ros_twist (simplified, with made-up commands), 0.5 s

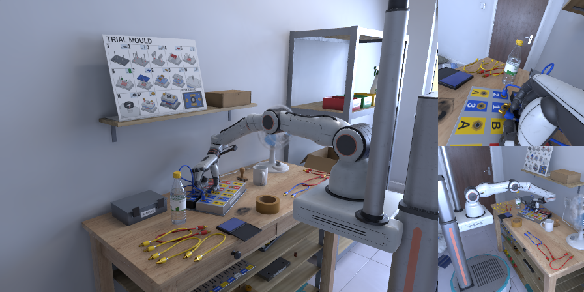R 687 68 45, -34 22 -91, 6 98 21, 13, tips 25 42 154, 25 91 156, 9 62 105, -14 57 94, -30 56 85. Base. Camera -311 1085 641, 65 -71 -25, -74 -67 0

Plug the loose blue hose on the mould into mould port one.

twist: {linear: {x: -0.003, y: -0.039, z: -0.007}, angular: {x: -0.04, y: -0.01, z: 0.17}}
gripper: {position: 0.013}
thumb: {thumb_x: 0.000, thumb_y: 0.000, thumb_z: 0.000}
index: {index_x: 0.000, index_y: 0.000, index_z: 0.000}
middle: {middle_x: 0.000, middle_y: 0.000, middle_z: 0.000}
ring: {ring_x: 0.000, ring_y: 0.000, ring_z: 0.000}
little: {little_x: 0.000, little_y: 0.000, little_z: 0.000}
cmd_vel: {linear: {x: 0.000, y: 0.000}, angular: {z: 0.000}}
